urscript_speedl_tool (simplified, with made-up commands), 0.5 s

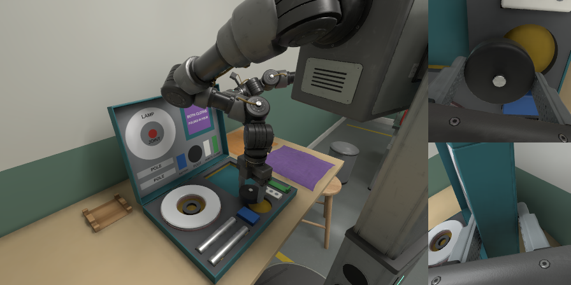R 2 285 888, -87 26 -41, -39 13 91, 40. L 131 478 559, 0 100 0, 60 0 -80, 76. Base. Camera 546, 1 47 88, 100 -2 0

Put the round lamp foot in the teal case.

right: speedl(in_tool([0.000, 0.000, -0.001, 0.00, 0.00, 0.00]), a=5)
right: rq_move(164)
left: speedl(in_tool([0.023, 0.051, 0.026, 0.00, 0.00, 0.00]), a=5)
left: rq_move(96)
set_base([0.000, 0.000, 0.000])
